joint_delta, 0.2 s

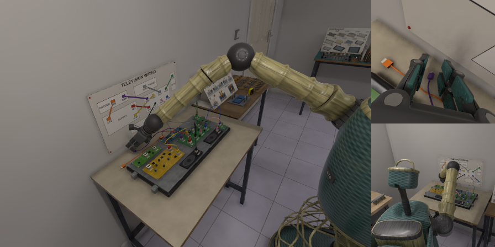R joints 120 9 22 74 91 23 77, 1072 -170 65, 70 -6 -72, -9 -100 0, 30. Torso joints 518. Base. Camera 584 549 718, 20 -81 -55, -98 -20 -7

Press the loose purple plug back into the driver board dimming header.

R499498500497501504502500 B500500500
